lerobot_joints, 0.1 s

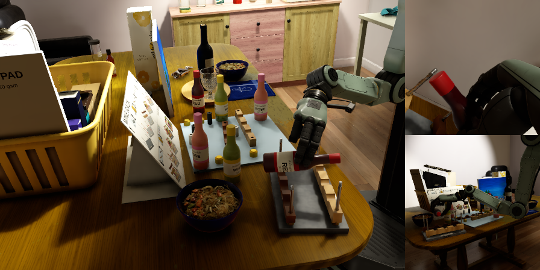R joints -2 4 109 39 -54 -50, 657 147 152, 51 20 -83, 60 61 52, 44, tips 21 25 148, 31 88 150, 8 89 150, -13 52 67. Torso joints 624. Base. Camera 1233 747 666, -39 -79 -47, -88 47 -6
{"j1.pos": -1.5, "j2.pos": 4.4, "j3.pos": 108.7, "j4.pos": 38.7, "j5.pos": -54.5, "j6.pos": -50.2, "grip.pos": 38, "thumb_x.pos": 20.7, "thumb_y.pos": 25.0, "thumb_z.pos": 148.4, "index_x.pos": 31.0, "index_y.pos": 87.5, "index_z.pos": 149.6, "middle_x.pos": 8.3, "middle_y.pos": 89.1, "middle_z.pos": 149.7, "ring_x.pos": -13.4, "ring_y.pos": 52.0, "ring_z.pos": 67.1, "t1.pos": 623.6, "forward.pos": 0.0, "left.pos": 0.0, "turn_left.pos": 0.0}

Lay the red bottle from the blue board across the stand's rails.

{"j1.pos": -5.1, "j2.pos": 6.2, "j3.pos": 105.4, "j4.pos": 37.2, "j5.pos": -54.9, "j6.pos": -56.2, "grip.pos": 25, "thumb_x.pos": 22.2, "thumb_y.pos": 59.7, "thumb_z.pos": 138.1, "index_x.pos": 28.4, "index_y.pos": 69.9, "index_z.pos": 145.6, "middle_x.pos": 7.0, "middle_y.pos": 70.5, "middle_z.pos": 143.6, "ring_x.pos": -13.4, "ring_y.pos": 52.1, "ring_z.pos": 67.1, "t1.pos": 623.7, "forward.pos": -0.1, "left.pos": 0.0, "turn_left.pos": 0.0}
